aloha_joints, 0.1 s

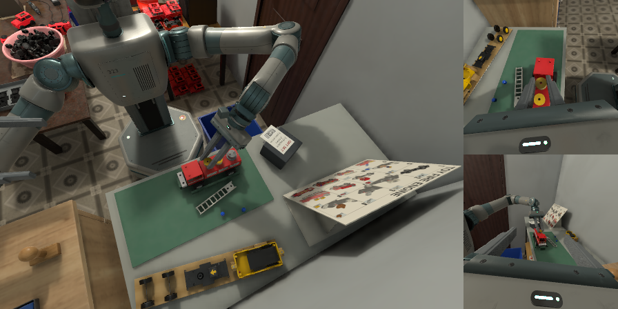R joints 48 54 11 120 -57 75 -8, 463 -269 1095, 30 94 -13, 95 -31 -3, 128. L joints 115 50 -101 108 -56 54 -26, 598 112 914, 15 -65 -74, -98 -22 0, 29. Torso joints 447. Base. Camera 866 8 1556, -36 27 -90, 46 88 8
[1.999, 0.866, -1.760, 1.879, -0.977, 0.942, -0.448, 0.23, 0.833, 0.951, 0.185, 2.090, -0.988, 1.317, -0.139, 1.00, 0.447, 0.000, 0.000, 0.000]

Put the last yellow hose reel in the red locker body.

[1.997, 0.867, -1.762, 1.881, -0.980, 0.939, -0.447, 0.00, 0.833, 0.951, 0.185, 2.090, -0.988, 1.317, -0.139, 1.00, 0.447, 0.000, 0.000, 0.000]
